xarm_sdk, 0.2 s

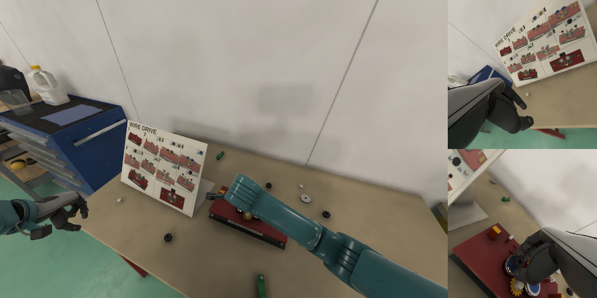R 456 -109 101, 0 0 -100, 91 -43 0, 21, tips 7 27 124, 23 63 125, 4 63 126. L 407 371 163, 0 0 -100, -100 0 0, 9, tips 15 -30 124, 15 -64 125, 6 -43 74. Base. Camera 131 -9 600, 79 -9 -61, -11 -99 0
right.set_servo_cartesian([456.5, -109.1, 101.5, 179.9, -0.2, 64.8])
right.set_gripper_position(187)
right.move_thumb(7.5, 27.2, 123.5)
right.move_index(23.4, 63.0, 125.4)
right.move_middle(3.8, 63.5, 125.6)
left.set_servo_cartesian([407.3, 370.9, 163.0, -179.7, 0.0, -89.8])
left.set_gripper_position(78)
left.move_thumb(14.9, -30.0, 124.3)
left.move_index(15.4, -64.3, 125.1)
left.move_middle(6.5, -43.4, 74.1)
base.move(0.0, 0.0, 0.0)

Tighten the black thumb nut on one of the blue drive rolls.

right.set_servo_cartesian([456.5, -109.0, 101.4, 180.4, -0.1, 76.3])
right.set_gripper_position(281)
right.move_thumb(10.5, 20.2, 123.5)
right.move_index(23.4, 72.0, 125.4)
right.move_middle(4.8, 71.5, 125.6)
left.set_servo_cartesian([407.1, 371.2, 162.9, -179.7, 0.0, -89.8])
left.set_gripper_position(76)
left.move_thumb(15.1, -30.3, 124.4)
left.move_index(15.3, -64.0, 125.0)
left.move_middle(6.4, -43.5, 74.2)
